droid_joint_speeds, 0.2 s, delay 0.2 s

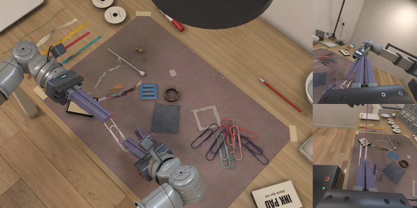R joints 5 70 99 54 -91 89, 629 -28 93, 5 81 -59, 100 -6 0, 1. L joints 9 54 78 88 -92 120, 603 16 226, 12 -99 -3, -86 -11 50, 1. Torso joints 494. Camera 405 -339 1046, 33 32 -89, 71 -71 1

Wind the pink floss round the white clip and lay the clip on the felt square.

[0.00, 0.004, 0.003, 0.00, 0.00, 0.00, 0.96, 0.02, -0.012, -0.013, -0.02, -0.02, -0.01, 0.94, 0.000]
